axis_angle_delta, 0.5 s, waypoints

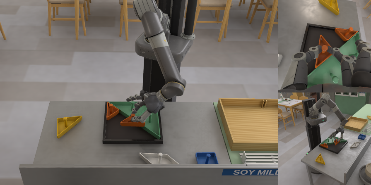R 549 84 100, 29 -64 -71, -88 -48 7, 11, tips 0 -19 176, 30 103 172, 0 15 178, -30 103 172. Base. Camera 1762 596 1301, -73 -29 -62, -40 92 3

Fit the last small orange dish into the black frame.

position: -0.2 0.0 -2.8; rotation: -0.48 -0.69 0.54 1.0; gripper: 0.0; thumb: 0.0 0.4 -0.2; index: 0.0 0.1 0.0; middle: 0.0 -0.7 -0.3
base: 0.0 0.0 0.0
